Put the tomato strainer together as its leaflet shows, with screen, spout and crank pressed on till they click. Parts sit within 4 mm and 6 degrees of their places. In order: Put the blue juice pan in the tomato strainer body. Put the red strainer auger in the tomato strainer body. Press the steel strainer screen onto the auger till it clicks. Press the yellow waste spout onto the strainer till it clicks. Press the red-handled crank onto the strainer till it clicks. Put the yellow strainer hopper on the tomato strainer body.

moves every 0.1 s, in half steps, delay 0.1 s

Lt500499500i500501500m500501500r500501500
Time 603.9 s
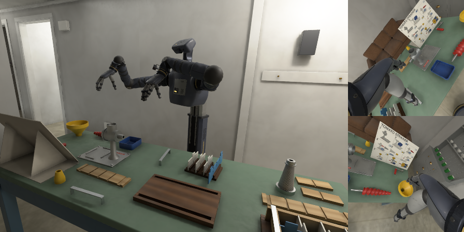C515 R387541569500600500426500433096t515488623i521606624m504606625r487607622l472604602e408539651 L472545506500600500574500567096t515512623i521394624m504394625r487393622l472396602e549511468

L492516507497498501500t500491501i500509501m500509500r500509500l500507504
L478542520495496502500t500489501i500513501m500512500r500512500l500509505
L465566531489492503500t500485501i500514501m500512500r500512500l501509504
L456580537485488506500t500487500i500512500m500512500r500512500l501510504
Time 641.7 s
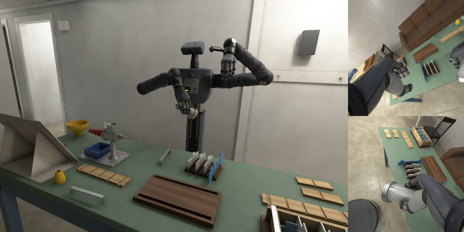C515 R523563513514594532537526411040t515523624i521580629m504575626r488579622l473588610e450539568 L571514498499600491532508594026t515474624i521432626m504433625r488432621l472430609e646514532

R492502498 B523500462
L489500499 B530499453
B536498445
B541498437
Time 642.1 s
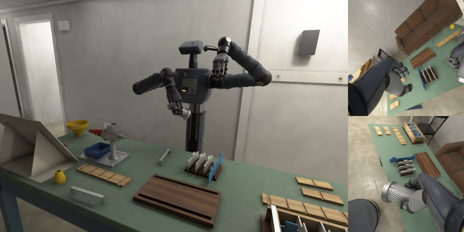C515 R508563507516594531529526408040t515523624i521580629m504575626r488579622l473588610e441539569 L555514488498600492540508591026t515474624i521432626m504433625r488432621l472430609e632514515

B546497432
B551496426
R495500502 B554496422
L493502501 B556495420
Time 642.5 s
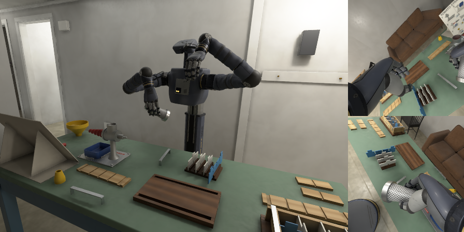C515 R476563499522594528511526404040t515523624i521580629m504575626r488579622l473588610e422539573 L518515472497600492557508582026t515474624i521432626m504433625r488432621l472430609e599514484

B558495417
Rt499524493i499503499 B559495417
B559495418
B559495419
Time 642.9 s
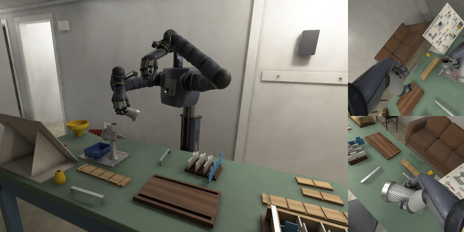C515 R433563499528593521487526404040t515523624i521581629m504575626r488579622l473588610e399539585 L467515462495600493575508566026t515474624i521432626m504433625r488432621l472430609e549514455

B557495423
B554495427
B550496433
B546496440
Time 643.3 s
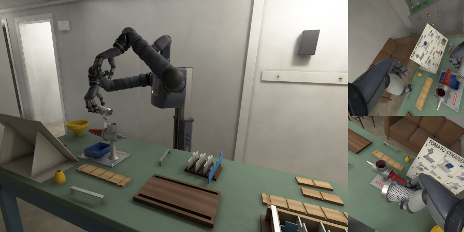C515 R392563509533593514465526410040t515523624i520581629m504575626r488579622l473588610e379539600 L416515465494600495589508546026t515474624i521432626m504433625r488432621l472430609e494514438

R504498500 B541497446
L506498501 B535497454
B529498463
B522498472
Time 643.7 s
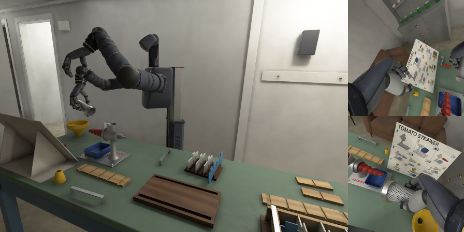C515 R364563522535593508450526418040t515523624i520581629m504575626r488579622l473588610e368539614 L381515475493600496595508530026t515474624i521432626m504433625r488432621l472430609e453514435

R507498499 L507498499 B516498481
Re502508497 B509499489
R506498497
R504498497 L505500498
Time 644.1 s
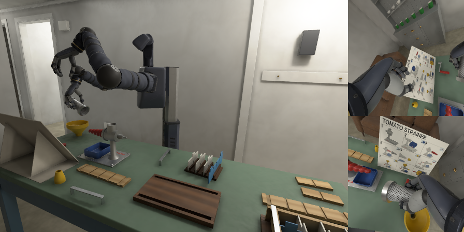C515 R354563528535593506444526421040t515523624i520581629m504575626r488579622l473588610e364540619 L368515480493600496597508524026t515474624i521432626m504433625r488432621l472430609e437514435

hold
hold
hold
hold
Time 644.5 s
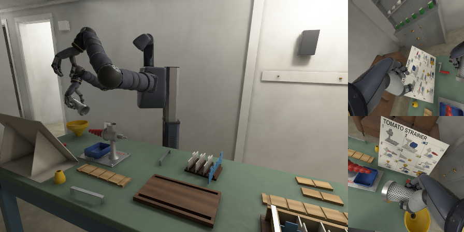C515 R355563528535594506445526421040t515523624i520581629m504575626r488579622l473588610e364540619 L369515480492600496597508524026t515474624i521432626m504433625r488432621l472430609e438514435

hold
hold
R510516483495498493500 B500500500
R516536463491498483500
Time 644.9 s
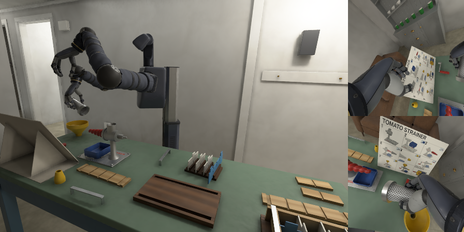C515 R355563528535594506444526421040t515523624i520581629m504575626r488579622l473588610e364540619 L368515480493600496597508524026t515474624i521432626m504433625r488432621l472430609e437514435

R522552448489496478500
R524560440486496476500
R528564438484496475500t500524493m501479492l499500500
R528564438486496476500
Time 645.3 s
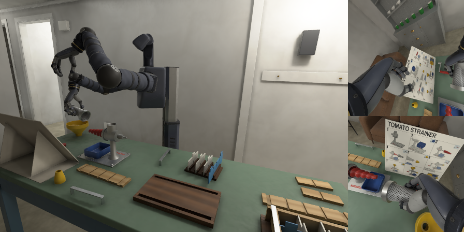C515 R359573517549587500451527417040t515523624i520581629m504575626r488579622l473588610e366548613 L368515480493600496597508524026t515474624i521432626m504433625r488432621l472430609e437514435

R529562436486496476500
R530560439486496476500
R523550451488498480500e520522465
R515534465490498485500e509504480
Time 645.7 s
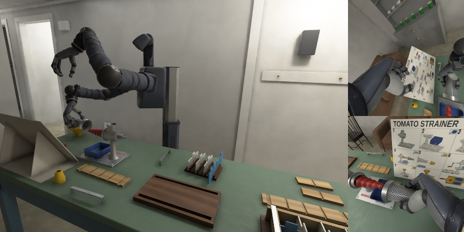C515 R365584505563578494458527413040t515523624i520581629m504575626r488579622l472587610e372558602 L368515480493600496597508524026t515474624i521432626m504433625r488432621l472430609e437514435

R507518483493500492500e499494490
R503508495e498494499
Re497496501
hold
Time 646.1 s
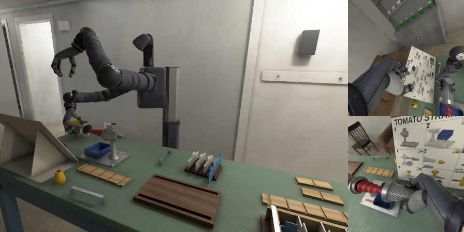C515 R369591498570571490461526411040t515523624i520581629m504575626r488579622l472587610e373558599 L368515480493600496597508524026t515474624i521432626m504433625r488432621l472430609e437514435

hold
hold
R522498494500498500500e496492503
R546498487501496503500e492484502
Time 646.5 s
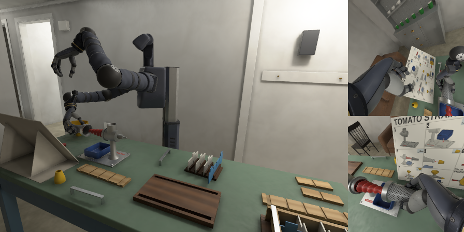C515 R369591498570571490461526411040t515523624i520581629m504575626r488579622l472587610e373558599 L368515480493600496597508524026t515474624i521432626m504433625r488432621l472430609e437514435

R561498481e490478501
R564498476e490470494
R566500473e491464488
R563500473e493464484
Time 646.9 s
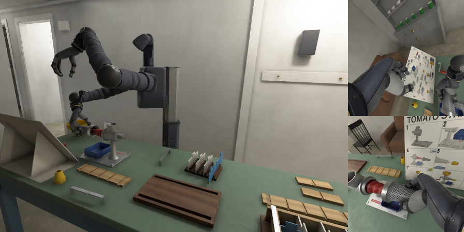C515 R382591493569572492463526411040t515523624i520581629m504575626r488579622l472587610e371553599 L368515480493600496597508524026t515474624i521432626m504433625r488432621l472430609e437514435

R554500477e498478483
R542498482e502490485
R526500490
R511500497
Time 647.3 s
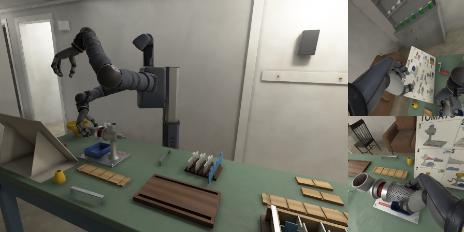C515 R393591489569572492463526411040t515523624i520581629m504575626r488579622l472587610e370548596 L368515480493600496597508524026t515474624i521432626m504433625r488432621l472430609e437514435

R503500499
hold
Rt499524493i500502499l501502499
hold
R502500501
R514500496
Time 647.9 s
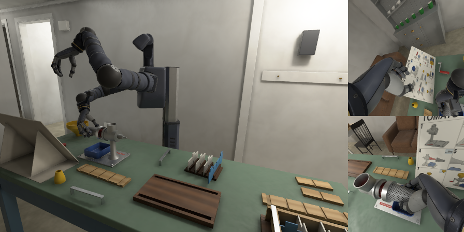C515 R394591488569572491462526411040t515523624i520580629m504575626r488579622l473586610e371548595 L368515480493600496597508524026t515474624i521432626m504433625r488432621l472430609e437514435

R526500490
R530498487l498504499
R527498488
R526500490
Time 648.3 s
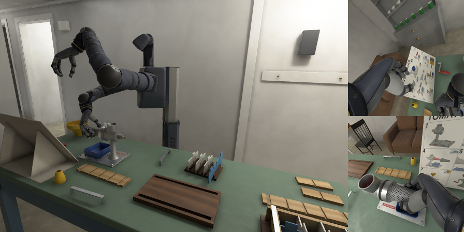C515 R399591486569572491462526411040t515523624i520580629m504575626r488579622l473587610e371548593 L368515480493600496597508524026t515474624i521432626m504433625r488432621l472430609e437514435

R525500491
R532500488t501524493i501503499l501500500
R538500485
Rt505527491i501501499m501485497
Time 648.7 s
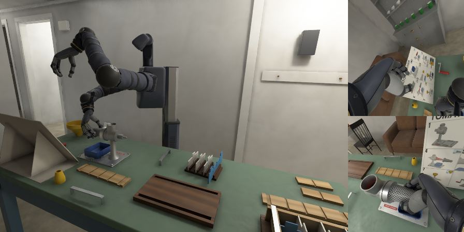C515 R401591485569572491461526412040t511522624i520580629m503575625r488579622l472589609e372547592 L367515481493600496597508523026t515474624i521432626m504433625r488432621l472430609e437514435

L510498494
R516500495
R503502499 L507500495
R494502503499498497500
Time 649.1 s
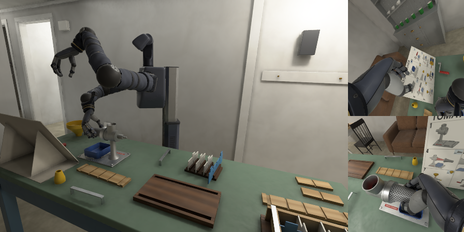C515 R401590485569572491462526411040t510523623i520581629m503576626r488579622l473589609e372547591 L368515480493600496597508524026t515474624i521432626m504433625r488432621l472430609e437514435

R485502506
R485502506 L499500502
R488500505t503526492i499500499
R488500505
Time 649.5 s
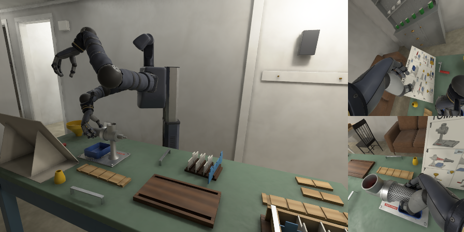C515 R401591486570571492463526411040t514524623i521581629m504576627r488579622l473589609e372548592 L369514480492600496597508524026t515474624i521432626m504433625r488432621l472430609e438514435

Ri500499499m500482495 L496502503
Rt501526492i500499499r500499500
Ri500499499
R489500503t500520495i500503500m500486497 Lt500503500i500497500m500496500r500497500l500496500
